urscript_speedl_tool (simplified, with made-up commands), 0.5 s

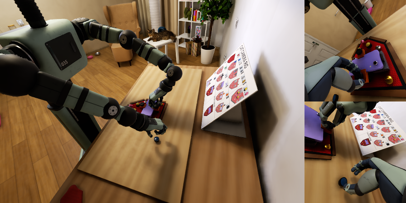R -42 525 376, 0 100 1, 93 0 36, 35, tips 13 16 105, 20 63 105, 5 63 105, -8 34 55. L -35 519 553, 0 100 0, 97 0 23, 17, tips 12 -25 104, 20 -54 105, 5 -55 105, -8 -36 46. Base. Camera 590, -8 66 75, 99 11 0

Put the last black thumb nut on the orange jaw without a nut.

right: speedl(in_tool([0.000, 0.000, 0.000, 0.00, 0.00, 0.00]), a=5)
right: rq_move(146)
right: set_thumb([0.000, 0.000, 0.000])
right: set_index([0.000, 0.000, 0.000])
right: set_middle([0.000, 0.000, 0.000])
right: set_ring([0.000, 0.000, 0.000])
left: speedl(in_tool([0.000, 0.001, 0.000, -0.01, 0.00, -1.63]), a=5)
left: rq_move(191)
left: set_thumb([0.003, 0.021, 0.005])
left: set_index([0.002, -0.007, 0.002])
left: set_middle([0.000, -0.015, 0.005])
left: set_ring([0.000, 0.000, 0.002])
set_base([0.000, 0.000, 0.000])
